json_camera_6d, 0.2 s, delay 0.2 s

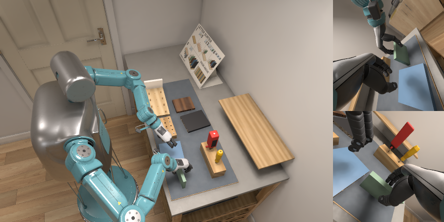R 71 309 1203, 0 63 78, 95 -23 19, 44, tips 15 17 125, 21 76 125, 4 77 125. L 15 175 1264, 30 52 80, -70 -45 56, 30, tips 15 -24 124, 21 -69 125, 4 -69 126. Base. Camera 1219, 0 -63 -78
{"right": {"position": [0.071, 0.309, 1.203], "rotation": [-0.299, -0.742, 0.600, 0.954, -0.230, 0.192], "gripper": 0.044, "thumb": [0.015, 0.017, 0.125], "index": [0.021, 0.076, 0.125], "middle": [0.004, 0.077, 0.125]}, "left": {"position": [0.015, 0.175, 1.264], "rotation": [-0.653, 0.721, -0.231, -0.697, -0.452, 0.557], "gripper": 0.030, "thumb": [0.015, -0.024, 0.124], "index": [0.021, -0.069, 0.125], "middle": [0.004, -0.069, 0.126]}, "base": [0.000, 0.000, 0.000]}

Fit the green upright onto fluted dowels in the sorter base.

{"right": {"position": [0.071, 0.309, 1.203], "rotation": [-0.300, -0.741, 0.600, 0.954, -0.231, 0.191], "gripper": 0.033, "thumb": [0.015, 0.023, 0.125], "index": [0.021, 0.071, 0.125], "middle": [0.004, 0.072, 0.125]}, "left": {"position": [0.015, 0.175, 1.264], "rotation": [-0.653, 0.721, -0.233, -0.697, -0.451, 0.558], "gripper": 0.030, "thumb": [0.015, -0.024, 0.124], "index": [0.021, -0.070, 0.125], "middle": [0.004, -0.069, 0.126]}, "base": [0.000, 0.000, 0.000]}
